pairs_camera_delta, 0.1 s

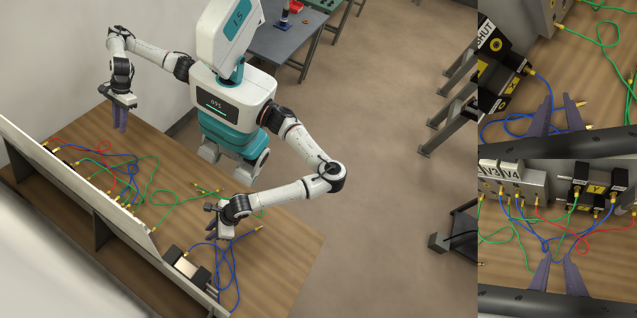R -488 -130 1077, -28 76 58, -82 -50 26, 26. L -113 281 994, -46 53 72, -6 -82 57, 26. Base. Camera 1095, 9 -57 -82

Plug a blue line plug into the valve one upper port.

R: position x=+0 y=+0 z=+0 | L: position x=+19 y=-5 z=+7 rotation rx=-1.7 ry=+10.6 rz=+14.5 | base forward=+0 left=+0 turn_left=+0.0
